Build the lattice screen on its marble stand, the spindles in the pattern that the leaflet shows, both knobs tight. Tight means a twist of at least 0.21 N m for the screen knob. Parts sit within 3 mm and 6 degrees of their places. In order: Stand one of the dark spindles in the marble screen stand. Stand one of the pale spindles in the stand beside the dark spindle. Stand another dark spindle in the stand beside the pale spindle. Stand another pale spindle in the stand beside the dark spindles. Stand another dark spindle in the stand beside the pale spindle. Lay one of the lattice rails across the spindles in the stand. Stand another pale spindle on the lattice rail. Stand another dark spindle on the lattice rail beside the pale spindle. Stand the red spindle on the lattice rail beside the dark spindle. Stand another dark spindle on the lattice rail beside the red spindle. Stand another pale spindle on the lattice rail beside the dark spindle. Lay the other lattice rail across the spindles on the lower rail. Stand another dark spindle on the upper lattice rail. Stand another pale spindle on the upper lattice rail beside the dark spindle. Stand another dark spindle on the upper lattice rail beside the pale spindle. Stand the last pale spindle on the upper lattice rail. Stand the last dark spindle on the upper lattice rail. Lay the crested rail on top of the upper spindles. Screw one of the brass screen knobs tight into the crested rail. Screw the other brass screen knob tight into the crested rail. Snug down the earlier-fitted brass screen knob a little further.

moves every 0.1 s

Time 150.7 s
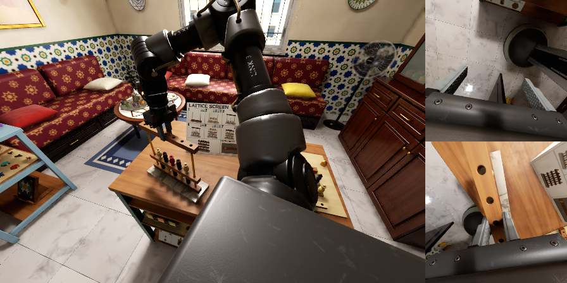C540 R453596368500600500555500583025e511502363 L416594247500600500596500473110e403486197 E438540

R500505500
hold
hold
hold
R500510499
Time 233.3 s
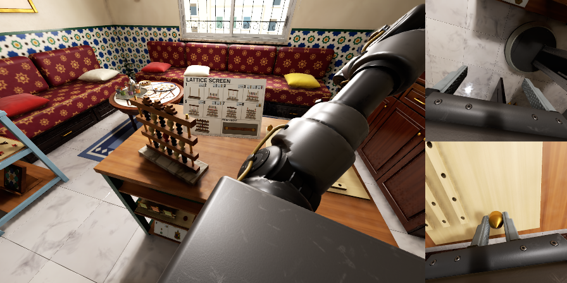C540 R627607386501600500520500598026e594512335 L416594247500600500596500473110e403486197 E438540

R444477489500479501500
R445477489500480501500
R444478489500480501500e485468482
R444478489500480501500e485471483
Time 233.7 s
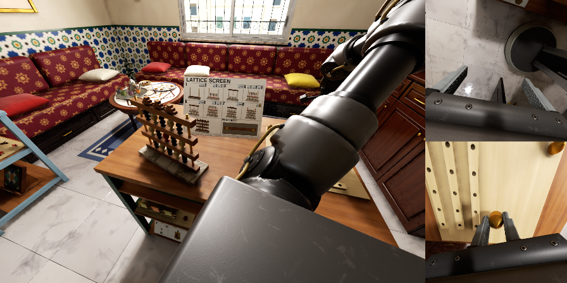C540 R605598382501600500493500600026e587497328 L416594247500600500596500473110e403486197 E438540

R444479489500480501500
R444479488500480501500e484477486
R443480488499481501500e502493483
R443480488499481501500e515506484
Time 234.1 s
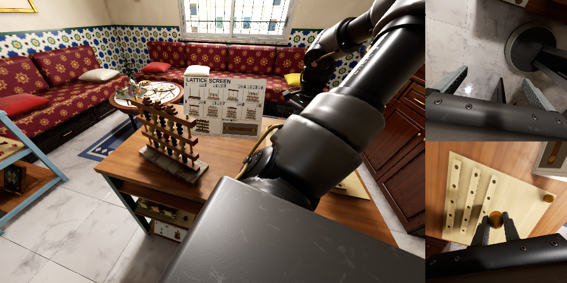C540 R582590378501600500466500594026e583489321 L416594247500600500596500473110e403486197 E438540

R444481488500481501500e517511489
R445481488500481501500e513510497
R444481488499481501500e511513506
R443481488499481501500e506512512
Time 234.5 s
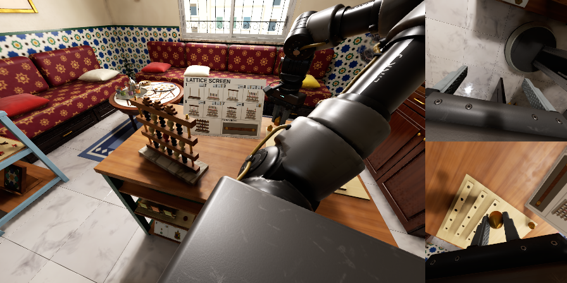C540 R560582374501600500442500582026e588493319 L416594247500600500596500473110e403486197 E438540

R443481488499482501500e498507516
R444481487500482501500e492503518
R444480486500483501500e485497518
R444479486499483501500e478489515
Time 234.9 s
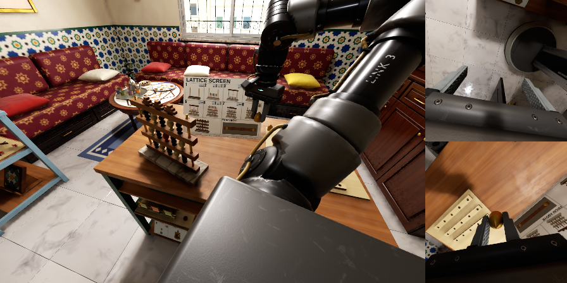C540 R538574368501600501424500565026e585493326 L416594247500600500596500473110e403486197 E438540

R444479485499483501500
R444479485499483501500e474490518
R445478484499483501500e473491518
R445477484499483502500e469490517
